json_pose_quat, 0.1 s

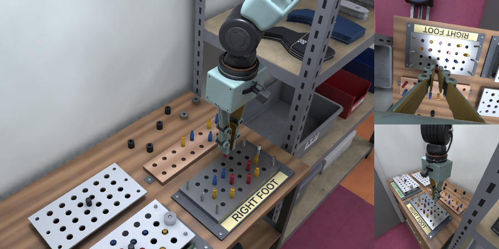R 698 459 957, 2 1 -100, -20 98 0, 10. Base. Camera 153 950 1688, 61 -41 -68, -54 -84 1
{"arm": {"position": [0.698, 0.459, 0.957], "rotation": [0.011, -0.101, 0.995, 0.003], "gripper": 0.010}, "base": [0.000, 0.000, 0.000]}

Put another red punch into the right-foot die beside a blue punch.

{"arm": {"position": [0.673, 0.457, 0.945], "rotation": [0.002, -0.101, 0.995, 0.000], "gripper": 0.009}}
